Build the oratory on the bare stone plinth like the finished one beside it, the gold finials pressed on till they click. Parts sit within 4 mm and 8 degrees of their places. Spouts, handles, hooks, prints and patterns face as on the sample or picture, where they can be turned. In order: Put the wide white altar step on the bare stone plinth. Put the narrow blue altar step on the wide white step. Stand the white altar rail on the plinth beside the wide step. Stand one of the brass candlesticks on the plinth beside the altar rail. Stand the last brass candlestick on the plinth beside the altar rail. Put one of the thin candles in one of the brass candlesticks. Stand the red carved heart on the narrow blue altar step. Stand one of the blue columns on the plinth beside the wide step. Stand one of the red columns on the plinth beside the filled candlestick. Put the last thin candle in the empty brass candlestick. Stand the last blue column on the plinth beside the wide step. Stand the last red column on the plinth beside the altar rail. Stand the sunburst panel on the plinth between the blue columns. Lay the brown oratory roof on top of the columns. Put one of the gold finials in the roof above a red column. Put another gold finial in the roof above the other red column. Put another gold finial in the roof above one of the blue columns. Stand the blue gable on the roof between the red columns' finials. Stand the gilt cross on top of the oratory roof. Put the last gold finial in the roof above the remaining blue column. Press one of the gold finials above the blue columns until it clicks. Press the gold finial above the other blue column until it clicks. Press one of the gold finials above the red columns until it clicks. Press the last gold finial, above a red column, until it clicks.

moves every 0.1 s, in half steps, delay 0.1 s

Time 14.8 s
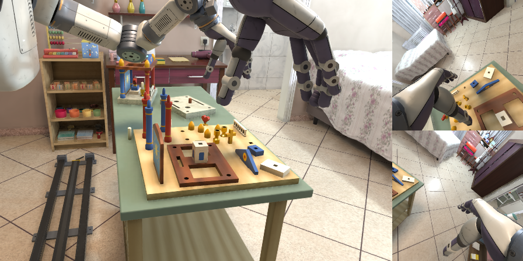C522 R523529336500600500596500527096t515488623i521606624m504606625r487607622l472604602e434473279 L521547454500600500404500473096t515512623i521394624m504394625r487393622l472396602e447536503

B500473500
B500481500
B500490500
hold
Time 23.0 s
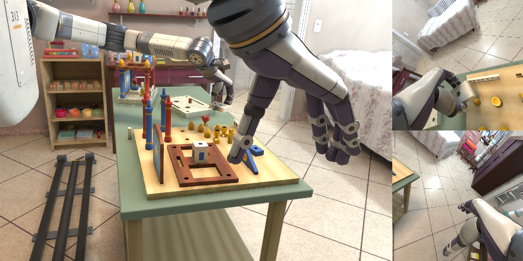C522 R525542328500600500596500527096t515488623i521606624m504606625r487607622l472604602e436487271 L520587521500600501425500434041t515483624i523427625m506427625r490459560l479459555e421534529

L453504609500506500500e429486535
L453502609500506500500
L453502609500506500500
L451502611500506500500
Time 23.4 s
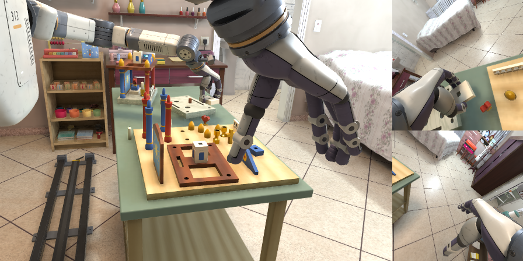C522 R525542328500600500596500527096t515488623i521606624m504606625r487607622l472604602e436487271 L510588543500600500422500437041t516483624i523427625m506427625r490459560l479459555e408532535

L451504611500506500500
L450504612500506500500
L451506611501506499500
L456510604501506499500e477490508
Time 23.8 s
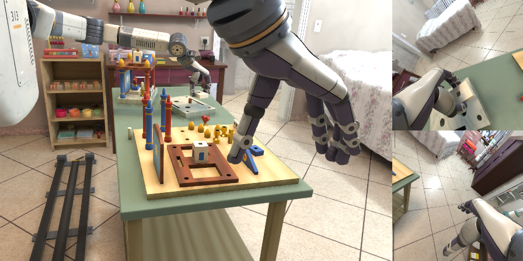C522 R525542328500600500596500527096t515488623i521606624m504606625r487607622l472604602e436487271 L501589566500600500419500441041t516483624i523427625m506427625r490459560l479459555e399530538

L462518590500506500500
L470524567
L482530539
L491526517
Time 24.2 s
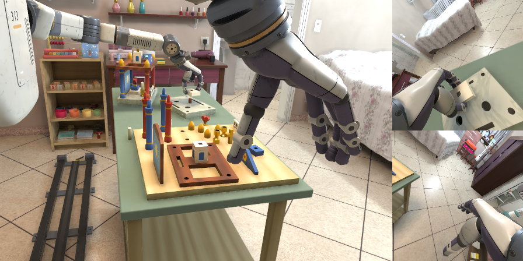C522 R525542329500600500596500527096t515488623i521606624m504606625r487607622l472604602e436487271 L494593580500600500418500443041t516483624i523427625m506427625r490459560l479459555e398531538

L499514504
hold
L501500499
hold
L500500500500502500500
